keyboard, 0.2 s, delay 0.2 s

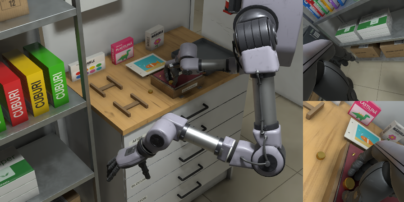R 90 1164 1744, 0 100 -1, -49 1 87, 29, tips 15 25 124, 22 69 126, 5 69 126, -11 40 66, -27 37 59. L -74 1060 1041, 0 100 0, 98 0 -19, 96, tips 15 12 123, 26 -105 124, 5 -106 125, -16 -106 122, -40 -102 103. Base. Camera 1239, 0 59 81, 100 0 0

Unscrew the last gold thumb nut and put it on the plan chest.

R> e24
